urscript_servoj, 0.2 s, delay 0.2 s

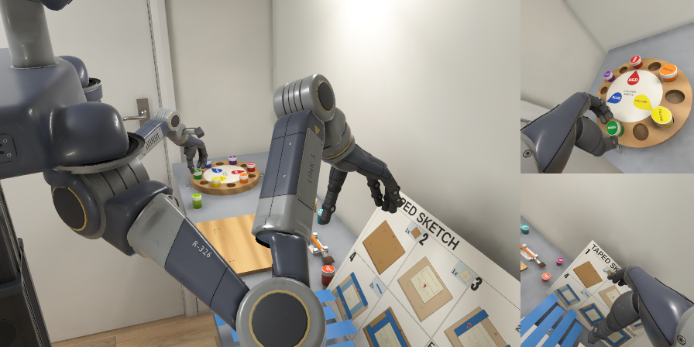R joints 58 76 -55 112 61 -100 38, 474 -255 304, 0 0 -100, 100 -1 0, 96, tips 15 -12 123, 21 106 124, 4 106 125, -13 107 122, -28 104 102. L joints 74 37 -38 78 22 -70 2, 454 587 65, 0 1 -100, -80 -60 -1, 31, tips 14 -22 125, 24 -69 126, 6 -68 125, -10 -43 56, -22 -42 51. Torso joints 613. Base. Camera 47 -776 673, 39 82 -41, 90 -44 -2
servoj([1.0120, 1.3178, -0.9532, 1.9608, 1.0609, -1.7535, 0.6606]) # right
rq_move(0) # right
set_thumb([0.015, -0.012, 0.123]) # right
set_index([0.021, 0.106, 0.124]) # right
set_middle([0.004, 0.106, 0.125]) # right
set_ring([-0.013, 0.107, 0.122]) # right
set_little([-0.028, 0.104, 0.102]) # right
servoj([1.2905, 0.6504, -0.6681, 1.3615, 0.3756, -1.2217, 0.0391]) # left
rq_move(173) # left
set_thumb([0.014, -0.022, 0.125]) # left
set_index([0.024, -0.069, 0.126]) # left
set_middle([0.006, -0.068, 0.125]) # left
set_ring([-0.010, -0.043, 0.056]) # left
set_little([-0.022, -0.042, 0.051]) # left
set_torso([0.613])
set_base([0.000, 0.000, 0.0000])

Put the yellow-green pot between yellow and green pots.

servoj([1.3398, 0.5355, -0.7239, 1.7001, 0.3027, -1.4371, 0.1315]) # left
rq_move(142) # left
set_thumb([0.015, -0.018, 0.125]) # left
set_index([0.024, -0.076, 0.126]) # left
set_middle([0.006, -0.075, 0.125]) # left
set_ring([-0.010, -0.041, 0.063]) # left
set_little([-0.022, -0.039, 0.057]) # left
set_base([0.000, 0.000, -0.0002])
